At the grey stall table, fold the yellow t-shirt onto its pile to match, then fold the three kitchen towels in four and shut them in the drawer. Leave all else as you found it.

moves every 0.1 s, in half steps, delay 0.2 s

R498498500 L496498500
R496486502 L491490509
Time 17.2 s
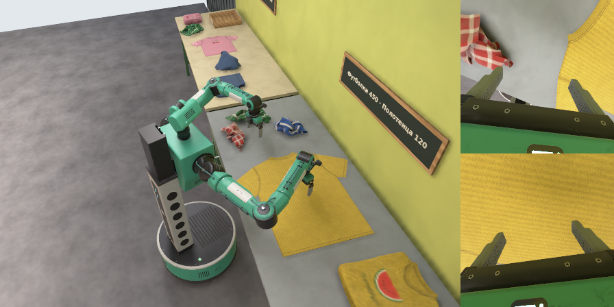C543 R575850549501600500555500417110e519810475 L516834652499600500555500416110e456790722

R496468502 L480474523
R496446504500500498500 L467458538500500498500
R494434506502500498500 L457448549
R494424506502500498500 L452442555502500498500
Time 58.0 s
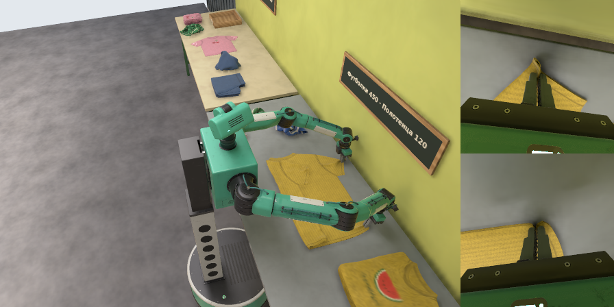C543 R654877504478597495523500403003e597788454 L652877624506600502523501403004e560793634

R486472497505500484500 L469438492503500488500e471446552
R484474497505500484500 L463440490501500488500
R482474497505500484500 L461442491501500488500
R480476495505500484500 L457446489503500488500
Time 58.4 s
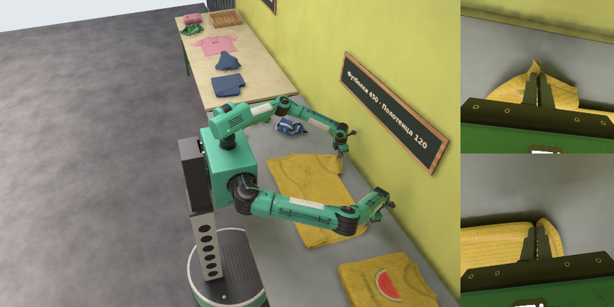C543 R651872503490599498523500403003e595783445 L646865622515599505523501403004e554782647

R478476496505500484500 L453448489503500488500
R478480494505500484500e488478467 L449452487503500488500e466460536
R476480494505500484500 L447456486503500488500e464460535
R474482494505500484500 L445460486503500488500e464466533
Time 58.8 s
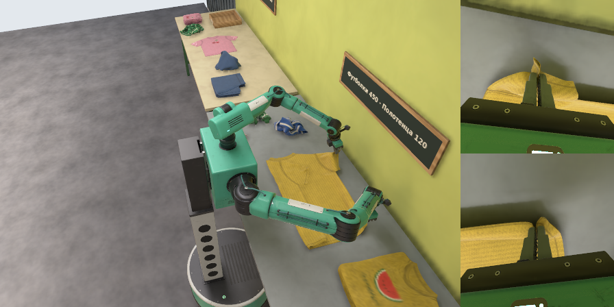C543 R647867502502600501523501403003e592778435 L638854620524597506524501403004e547772658

R474484494503500484500 L441464486501500488500e466476530
R474486494503500484500 L439468484501500488500e466478528
R472486494505500482500 L437474484503500488500
R469488492505500482500 L437480484503500488500
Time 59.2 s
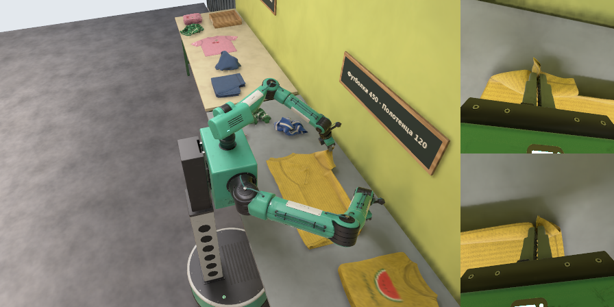C543 R642864501514599504523500403003e588773428 L626846617533594508524500403004e538764665

R469492492505500484500 L435484484503500488500
R472492494505500484500 L435490484503500488500
R472496494505500484500 L435494482503500488500e475498518
R469498492505500482500 L435500482503500488500e477498516
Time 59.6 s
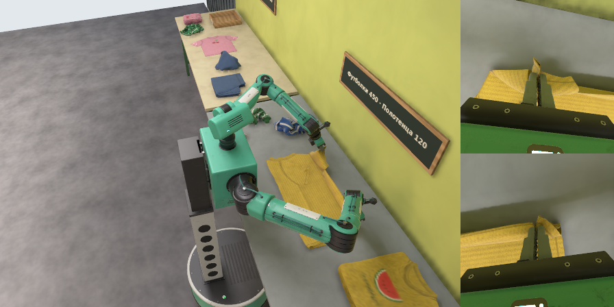C543 R637862500526596507523501403003e584772420 L613843614542590510524500403004e531761672

R471500492505500482500 L435504484503500488500
R471502492503500484500 L437510484503500488500
R472504494503500484500 L437514484503500488500
R472508494505500484500 L439520486503500488500
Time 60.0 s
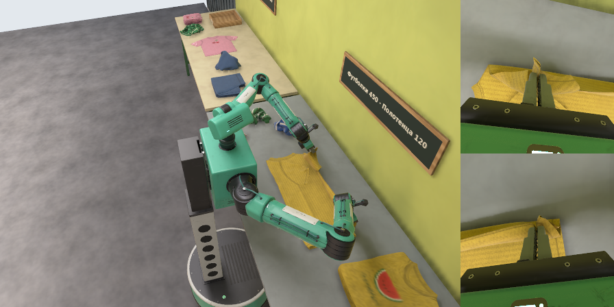C543 R631862498539592510524501403003e580773414 L600843611550586512524500403004e525761676

R474508494505500482500 L441524486503500488500e494526506
R474508494505500482500 L445528486503500488500e500530502
R474512494505500482500 L447532486503500488500e502532504
R478514496505500484500 L451538489503500488500
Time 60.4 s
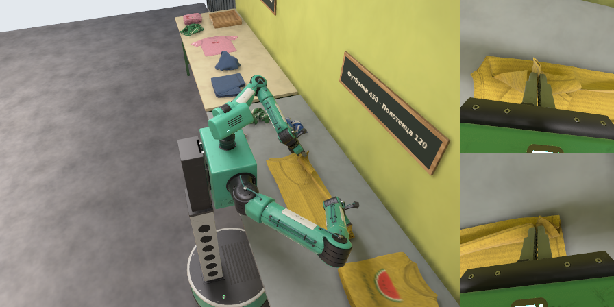C543 R626864497550586512523500403003e577776409 L588847608557581514524500403004e522766679

R480514495505500484500 L455540489503500488500
R482516495503500482500 L457544491503500488500
R482516495503500482500 L461544491503500488500
R484516497505500482500 L465548492505500486500e498574498
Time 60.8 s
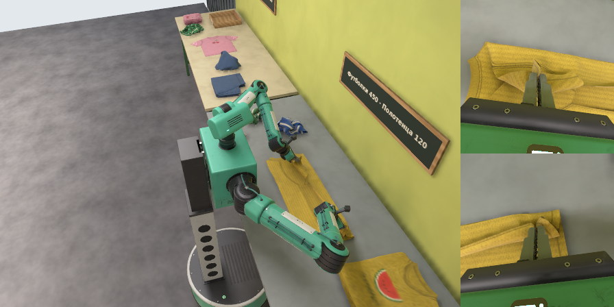C543 R621867496560579515523501403003e574781406 L578855606564575516524500403004e522774679

R486518497505500482500e496526498 L469548492505500486500e494578498
R488516497505500484500 L476544494503500488500
R490512499503500486500 L484540497501502490500e488554497
R494512498503500490500 L488532499501502492500e484546499
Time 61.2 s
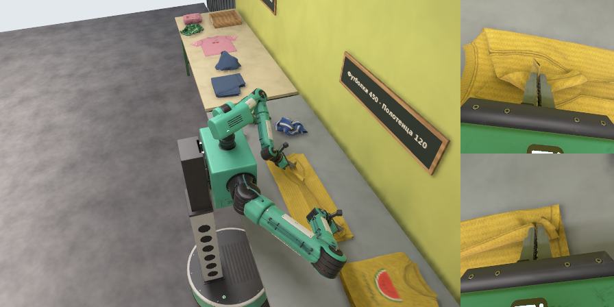C543 R619871495569570517523500403003e572788405 L572865604571568518524501403004e522789679

R494508500503500492500 L490522501502500494500e486538499
R496504500 L494512498e494522498
hold
hold
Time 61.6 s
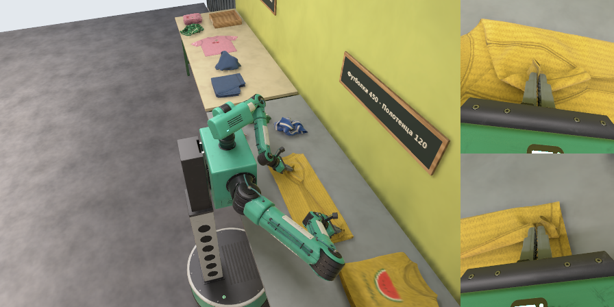C543 R618873495574564518523501403003e571791404 L569872604575564518523500403004e519798678

L498498500
R498498500
hold
L500500500
L502500500
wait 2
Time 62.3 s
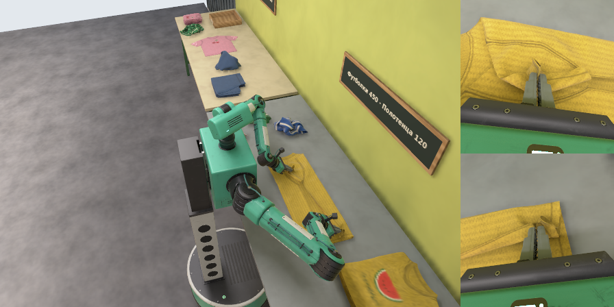C543 R618873495574564518523501403003e571792404 L570872604575564518523500403004e519799678

hold
R500496494498500500514 L498496502500500500513
R501496490498500500530 L500494502500500500529
R501496488
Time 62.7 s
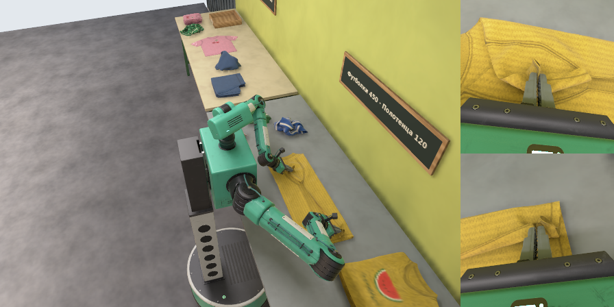C543 R618873495574564518523501403003e571792404 L570872604575564518523500403006e519799678

R501496488500500498518 L498498498500500500513
R501496488
R501496490500500502500 L498496500
R498486494499500508500 L496486500498500506500
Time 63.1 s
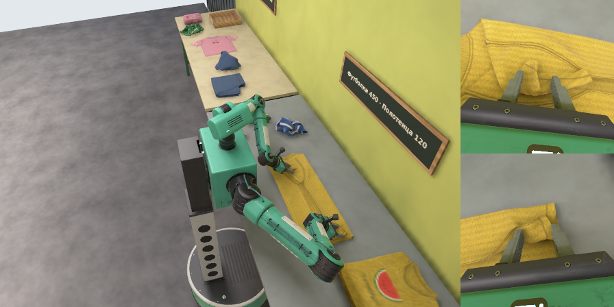C543 R618872492575564518523500403046e569791403 L570871604574564518523500403046e519799678

R496474498495500514500 L496472500495500514500
R496460500494500522500 L498458500494500524500
R498454500492500529500e508444503 L500454502492500531497e501436508
R508462501492500533500 L514462503492500533500
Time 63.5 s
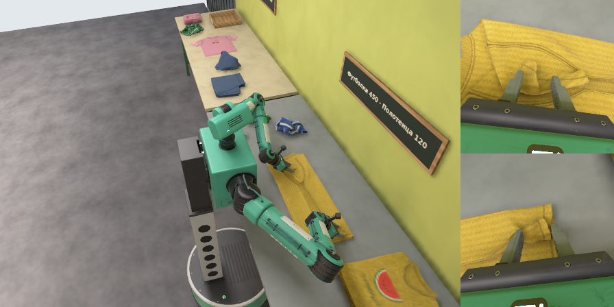C543 R618869491570570516523499403046e568788401 L570868604570570517523500403046e518796679

R520478505492500535496 L533478508492500533497
R531490510492500535500 L547492511492500535500
R535498510490500533500 L553498512490500535496
R533510510490500533500 L551510511490500533500
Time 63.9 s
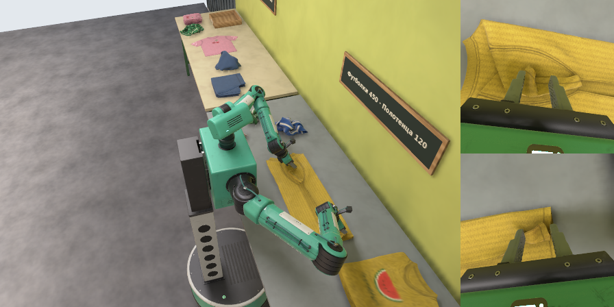C543 R621863492551585512524500403042e571778403 L574862605552585513523501403040e519784681

R527522508492502533500e540482551 L543524509492500531500e531486482
R519524507494502526500 L528528506494500524500e529496482
R512520503495500516497 L516522505495500516500e521498487
R502512500 L504512502497500508500e511502491
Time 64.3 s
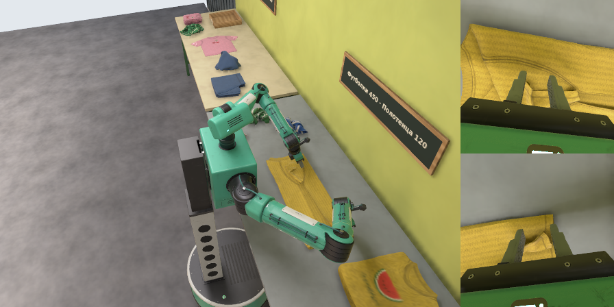C543 R628866494530595507523500403042e578773412 L585865607531595508523500403036e524779678

R498504498500500502500 L500502500500500502497
L498498500
L498500500500500500500
R498498500
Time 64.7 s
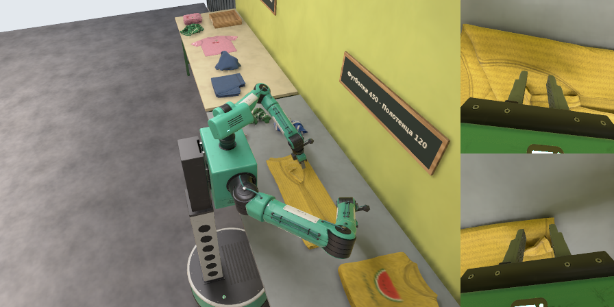C543 R629869494525597506524500403039e581772415 L586867607526596506523500403033e526778677

hold
hold
hold
R508516501 L494520502
R514534503 L488540503
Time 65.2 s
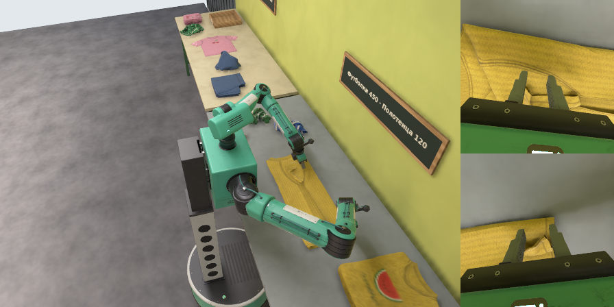C543 R629869494525597506524500403039e581773415 L586867607525597506523500403033e526779677

R502536502 L480540501
R484522497 L472522500
R471508492 L460508495500500502500
R467502490 L451500489498500506500
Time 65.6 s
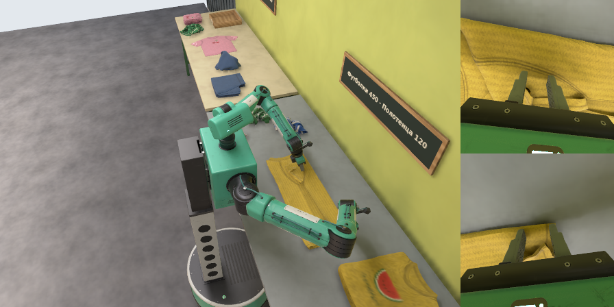C543 R631874494525597506523500403039e582775417 L585873607525597506523500403033e526782677

R467498492 L449498487498500506500e494500502
R469500492 L451500487498500506500e496496502
R470498494 L451500487498500506500
R470498494 L449500487499500508500
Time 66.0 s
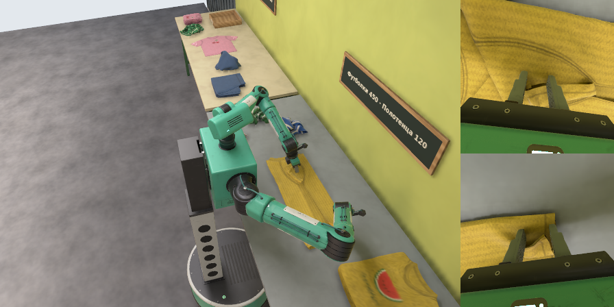C543 R625875492525597506523500403039e580776414 L576874606522597505523500403033e523783678

R468498494 L449500487499500508500
R467498492e493494492 L449500487498500506500
R467498492e493494490 L451498487498500506500
R469496492 L451498489499500508500
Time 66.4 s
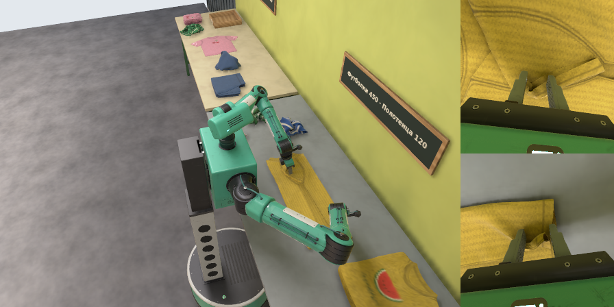C543 R619875491525597506524500403039e578777411 L566875603518598504523500403033e522784679

R467500492 L451500487499500508500
R467500492 L449500487498500506500
R467498492e487514485 L449500487498500506500e498502500
R470494494e483520479 L451496489496500506506
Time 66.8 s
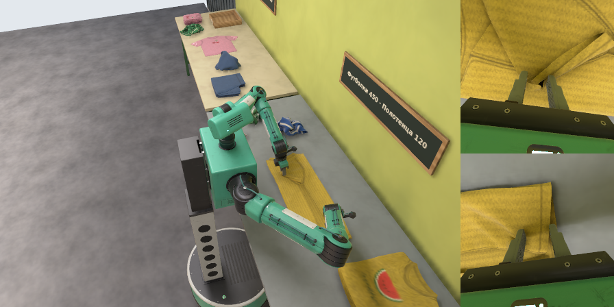C543 R612875490525597506523500403039e576776409 L556875601513599503523500403033e520785680

R470480494498500506500 L461480491497500508500
R470464498497500512505 L470464496499500510505
R471444510495500518500 L486450507499500510500
R473434520495500520500 L499444516499500508500
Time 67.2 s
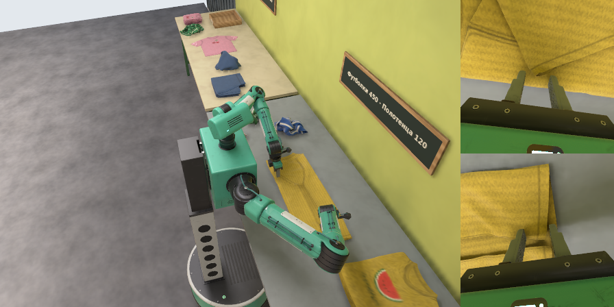C543 R606874488524597505523500403039e573779405 L546873599508600502523500403039e518785681

R476430528495500520500 L510448523497500508500
R478438530495500518500 L512460525
R485462519497500512500 L509478517
R495486508498500506503 L503492508500500502503
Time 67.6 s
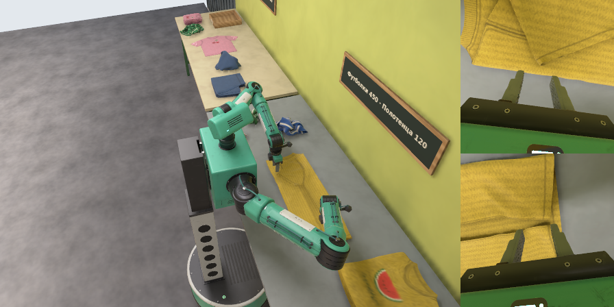C543 R601862491511599503523500403044e574773406 L545863601502600500523500403044e514778684

hold
L498498498
hold
hold
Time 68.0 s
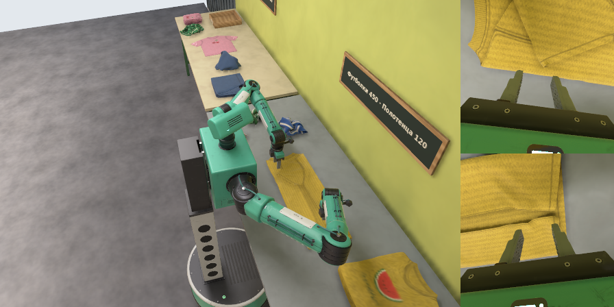C543 R599857494505600501523500403047e575771408 L547860604500600500523500403047e511776685

hold
B499504500
B495516500
B489531499
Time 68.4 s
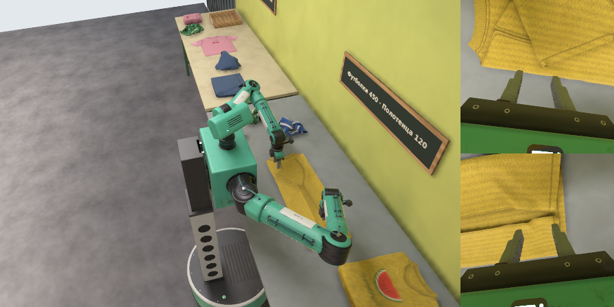C543 R599857494505600501523500403047e576771408 L547860604500600500523500403047e512776685

B485543499
B484546500
R496496502 B486542500
B490530499
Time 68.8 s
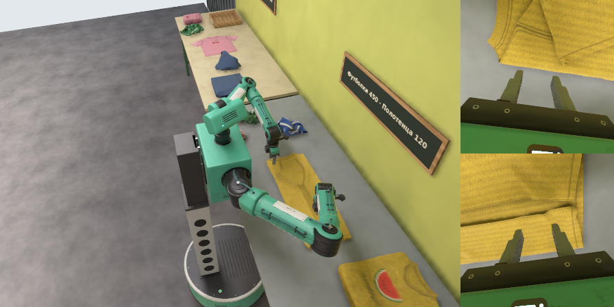C543 R591857506505600501523500403047e569771418 L539860615500600500523500403047e505776695

B495515499
hold
hold
hold
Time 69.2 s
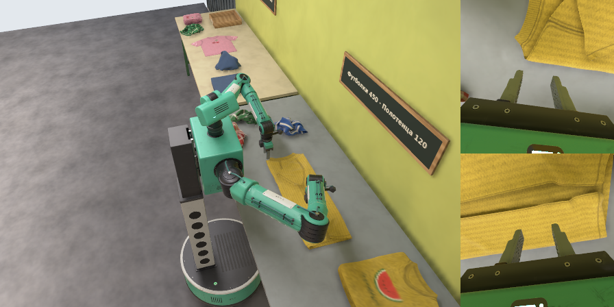C543 R585857516505600501523500403047e561771429 L533860625500600499523500403047e499776706

hold
hold
hold
hold
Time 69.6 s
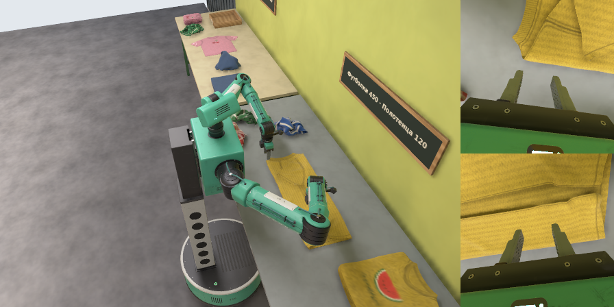C543 R586857515505600501523500403047e562771429 L533860625500600500523500403047e499776706

L500498498
hold
hold
R487498519 L512498503
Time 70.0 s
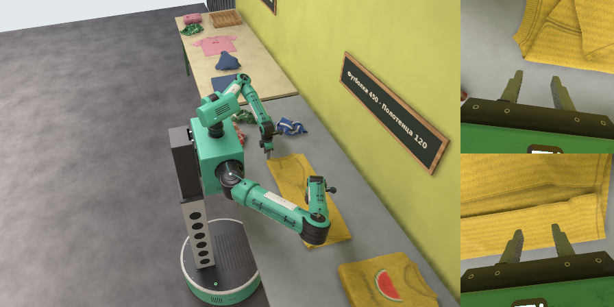C543 R586857515505600501523500403047e562771429 L534860624500600500523500403047e499776706

R475496542 L526498506500500502500
R464496563500500502500 L541498509
R459496573 L549498511498500502500
R453496581498500502500e549498577 L555496510498500502500
